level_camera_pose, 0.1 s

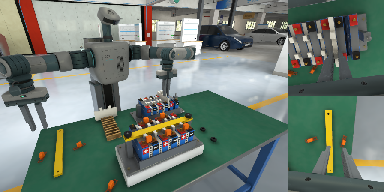R -451 361 486, 0 100 0, -95 0 -31, 32. L 141 386 858, 0 100 0, 91 0 42, 12. Base. Camera 538, -1 42 91, 100 2 0
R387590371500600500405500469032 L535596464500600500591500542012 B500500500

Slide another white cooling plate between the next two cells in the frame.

L535604464500600500591500542000
